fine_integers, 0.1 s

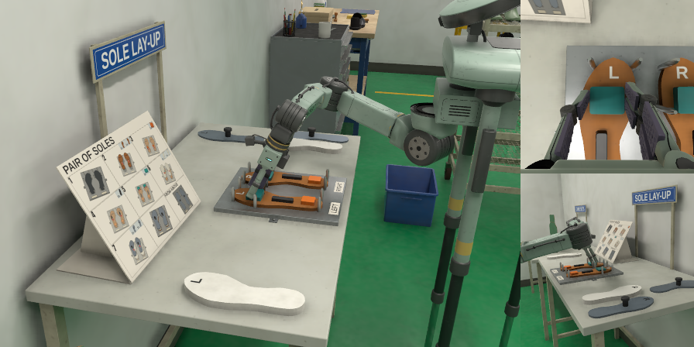R 700 194 51, 40 0 -91, 2 -100 1, 55. Base. Camera 353 1550 712, 22 -89 -40, -97 -24 1
69954,19414,5135,30699,325,6495,5462,0,0,0

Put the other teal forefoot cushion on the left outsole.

70033,19353,3935,30698,335,6702,4399,2,9,3
